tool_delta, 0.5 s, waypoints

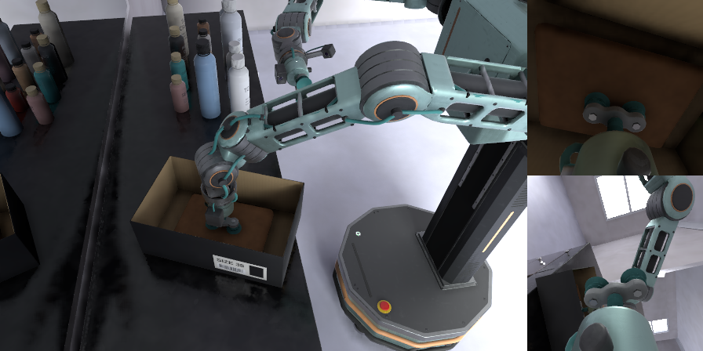R 85 520 708, 14 2 -99, -1 -100 -2, 40. L -87 728 517, -1 100 0, 96 1 -26, 0. Camera 1610, 0 74 67, 100 0 0

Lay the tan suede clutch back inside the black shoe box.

R500500500500500500500 L500499503
